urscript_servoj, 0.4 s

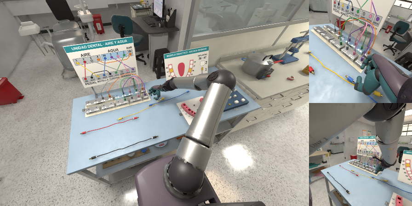R joints 48 65 40 82 16 30 -57, 628 -75 893, -10 38 -92, 94 34 4, 13, tips 17 27 107, 18 67 108, 6 43 74, -10 40 66, -21 39 59. Torso joints 725. Base. Camera 15 127 1606, 60 -21 -77, -33 -94 0
servoj([0.8386, 1.1271, 0.7024, 1.4226, 0.2748, 0.5243, -0.9972])
rq_move(221)
set_thumb([0.017, 0.027, 0.107])
set_index([0.018, 0.067, 0.108])
set_middle([0.006, 0.043, 0.074])
set_ring([-0.010, 0.040, 0.066])
set_little([-0.021, 0.039, 0.059])
set_torso([0.725])
set_base([0.000, 0.000, 0.0000])

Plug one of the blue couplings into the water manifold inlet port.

servoj([0.8314, 1.1995, 0.6745, 1.3705, 0.2847, 0.5505, -0.9738])
set_little([-0.022, 0.039, 0.059])
